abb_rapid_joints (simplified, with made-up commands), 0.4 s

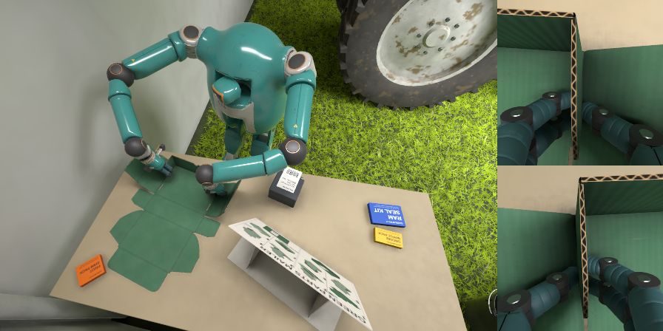R joints 82 49 -89 82 101 -73 -47, 461 -185 31, -21 6 -98, -4 100 7, 0, tips 0 -7 144, 12 7 146, -12 7 146. L joints 74 35 -73 80 88 -82 -29, 446 76 27, -21 -8 -97, -7 99 -7, 0, tips 0 7 144, 12 -7 146, -12 -6 146. Torso joints 483. Base. Camera 787 402 898, -50 -25 -83, -44 90 0
T_ROB_R: MoveAbsJ [81.7,49.4,-89.3,81.9,100.7,-72.6,-46.7], v10, fine, tool0;
T_ROB_R: g_MoveTo 0.0;
T_ROB_R: Set_thumb [0.0,-7.0,144.1];
T_ROB_R: Set_index [11.5,7.3,145.7];
T_ROB_R: Set_middle [-11.5,7.2,146.5];
T_ROB_L: MoveAbsJ [74.2,35.2,-73.0,79.7,88.1,-82.3,-28.9], v10, fine, tool0;
T_ROB_L: g_MoveTo 0.0;
T_ROB_L: Set_thumb [0.0,7.3,144.1];
T_ROB_L: Set_index [11.5,-7.5,146.2];
T_ROB_L: Set_middle [-11.5,-6.4,146.5];
Set_torso [483.1];
Set_base [0.0,0.0,0.0];

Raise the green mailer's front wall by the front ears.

T_ROB_R: MoveAbsJ [81.2,52.7,-90.5,89.5,98.1,-70.6,-44.5], v80, fine, tool0;
T_ROB_R: Set_thumb [0.0,9.1,135.7];
T_ROB_R: Set_index [11.5,-7.2,139.1];
T_ROB_R: Set_middle [-11.5,-6.4,139.9];
T_ROB_L: MoveAbsJ [72.3,37.8,-74.0,89.8,85.3,-80.5,-19.8], v150, fine, tool0;
T_ROB_L: Set_thumb [0.0,-9.1,135.6];
T_ROB_L: Set_index [11.5,6.9,139.9];
T_ROB_L: Set_middle [-11.5,8.5,138.6];
Set_base [-0.2,-0.1,0.0];
